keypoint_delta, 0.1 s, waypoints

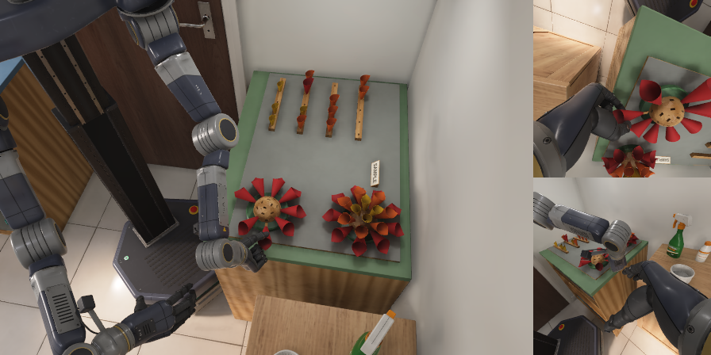R -275 892 289, -4 72 70, 98 -10 16, 96, tips 15 -12 123, 21 106 124, 4 106 125, -13 107 122, -28 104 102. L -52 1004 476, 66 34 67, 22 -94 26, 9, tips 15 -30 123, 16 -63 125, 7 -45 63, -10 -42 56, -22 -41 51. Base. Camera 1066, -4 83 56, 100 5 0

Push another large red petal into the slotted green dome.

R500500501 L501502505497507498501490503t501495498i501507498r500501501l501502502 B500500500
